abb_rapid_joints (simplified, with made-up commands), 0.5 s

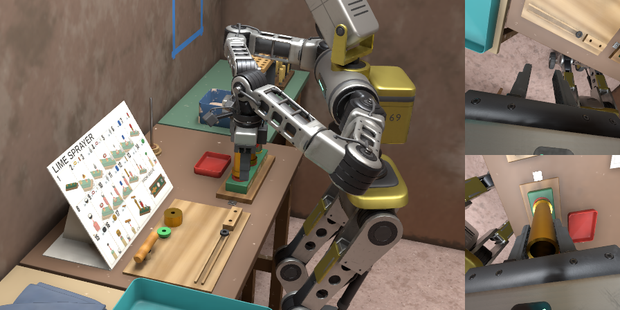R joints 92 26 -88 122 -87 92 22, 319 -49 181, 0 0 -100, 96 -28 0, 37. L joints 105 77 -80 119 106 -110 -143, 336 334 290, 0 0 -100, -13 -99 0, 36. Torso joints 395. Base. Camera 444 1630 1021, -5 -88 -47, -100 4 4
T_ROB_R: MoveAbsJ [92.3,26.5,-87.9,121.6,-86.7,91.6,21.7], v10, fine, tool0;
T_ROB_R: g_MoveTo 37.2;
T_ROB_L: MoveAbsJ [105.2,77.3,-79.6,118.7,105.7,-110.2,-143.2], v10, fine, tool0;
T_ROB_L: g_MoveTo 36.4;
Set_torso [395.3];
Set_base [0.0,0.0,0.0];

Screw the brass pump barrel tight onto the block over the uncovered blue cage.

T_ROB_R: MoveAbsJ [91.6,26.6,-88.4,121.8,-87.5,91.1,21.7], v10, fine, tool0;
T_ROB_R: g_MoveTo 47.2;
Set_base [-0.1,0.0,0.0];
